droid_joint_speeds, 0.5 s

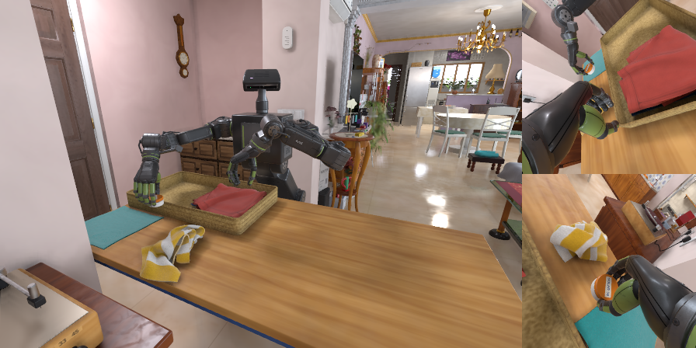R joints 78 34 -68 76 71 -65 8, 631 -147 919, 1 0 -100, 85 52 1, 46, tips 15 15 124, 21 78 126, 4 76 126, -12 69 121, -28 72 109. L joints 76 45 -54 95 98 -83 -34, 496 157 989, 8 2 -100, -18 98 1, 28, tips 15 -25 124, 21 -69 125, 4 -68 126, -13 -69 122, -27 -71 109. Torso joints 349. Base. Camera 1241 603 1295, -85 -43 -31, -45 89 -1

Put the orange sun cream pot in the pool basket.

[-0.09, 0.20, 0.13, 0.13, 0.41, -0.08, -0.70, 0.67, 0.000, 0.000, 0.000, 0.000, 0.000, 0.000, 0.000, 0.000, 0.000, 0.000, 0.000, 0.000, 0.000, 0.000, 0.000, 0.00, 0.00, 0.00, 0.00, 0.00, 0.00, 0.00, 0.70, 0.000, 0.000, 0.000, 0.000, 0.000, 0.000, 0.000, 0.000, 0.000, 0.000, 0.000, 0.000, 0.000, 0.000, 0.000, 0.000, 0.000, 0.000, 0.000]
